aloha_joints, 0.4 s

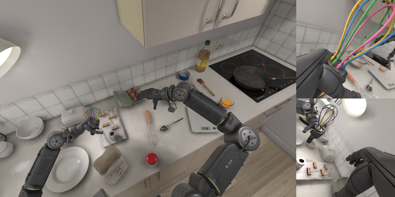R joints 119 81 -97 109 119 -50 -18, 499 -274 273, 29 29 -91, 65 65 41, 81, tips 13 -11 103, 17 89 104, 3 89 105, -10 90 102, -23 88 86. L joints 62 30 -49 94 106 -49 33, 525 -39 213, -43 -81 -39, -85 51 -11, 9, tips 13 -2 105, 16 -25 71, 5 -23 66, -7 -20 65, -15 -30 83. Torso joints 680. Base. Camera 78 -89 836, 60 -28 -75, -46 -89 -4
[1.089, 0.526, -0.863, 1.636, 1.854, -0.858, 0.578, 0.12, 0.013, -0.002, 0.105, 0.016, -0.025, 0.071, 0.005, -0.023, 0.066, -0.007, -0.020, 0.065, -0.015, -0.030, 0.083, 2.079, 1.407, -1.690, 1.907, 2.072, -0.870, -0.319, 1.00, 0.013, -0.011, 0.103, 0.017, 0.089, 0.104, 0.003, 0.089, 0.105, -0.010, 0.090, 0.102, -0.023, 0.088, 0.086, 0.680, 0.000, 0.000, 0.000]

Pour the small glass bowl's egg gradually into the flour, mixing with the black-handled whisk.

[1.108, 0.911, -0.789, 1.928, 1.608, -0.817, 0.560, 0.11, 0.012, -0.003, 0.105, 0.016, -0.025, 0.069, 0.006, -0.024, 0.064, -0.007, -0.019, 0.062, -0.014, -0.029, 0.083, 2.079, 1.407, -1.690, 1.906, 2.072, -0.870, -0.319, 1.00, 0.013, -0.011, 0.103, 0.018, 0.089, 0.105, 0.003, 0.089, 0.105, -0.010, 0.090, 0.102, -0.023, 0.088, 0.086, 0.680, 0.000, 0.000, 0.000]
